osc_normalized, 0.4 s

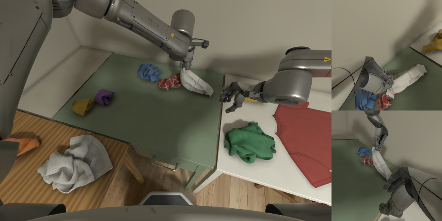R 499 -250 934, -2 26 -97, 100 5 0, 40, tips 14 23 134, 25 79 135, 6 79 135, -11 80 132. L 701 -101 971, -8 3 -100, -94 33 8, 0, tips 19 -52 133, 27 -56 136, 4 -46 132, -11 -50 131. Base. Head 0 53. Camera 130 -3 1394, 59 0 -80, 0 -100 0

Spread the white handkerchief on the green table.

[0.000, 0.000, 0.000, 0.000, 0.000, 0.000, 0.25, 0.000, 0.000, 0.000, 0.000, 0.000, 0.000, 0.000, 0.000, 0.000, 0.000, 0.000, 0.000, -0.144, 0.198, 0.188, 0.016, 0.056, 0.071, 1.00, 0.000, 0.000, 0.000, 0.000, 0.000, 0.000, 0.000, 0.000, 0.000, 0.000, 0.000, 0.000, 0.000, 0.000, 0.000, 0.000, 0.000]
